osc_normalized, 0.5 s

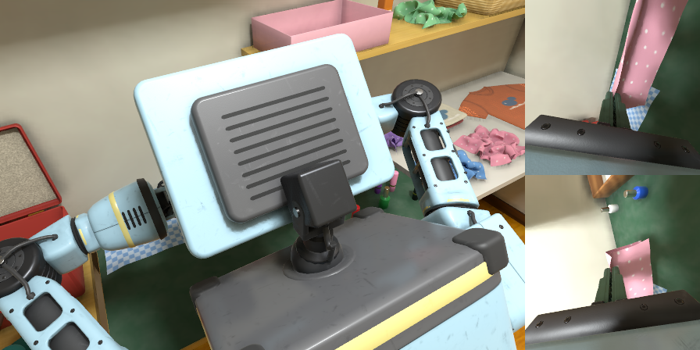R 579 -84 221, 82 0 -57, -57 0 -82, 2. L 580 99 222, 82 0 -57, -57 -1 -82, 2. Base. Camera -97 172 762, 72 -31 -63, -44 -89 -7

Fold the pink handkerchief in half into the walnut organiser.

[0.000, 0.000, 0.000, 0.000, 0.000, 0.000, 1.00, 0.000, 0.000, 0.000, 0.000, 0.000, 0.000, 1.00, 0.068, -0.541, -0.001]
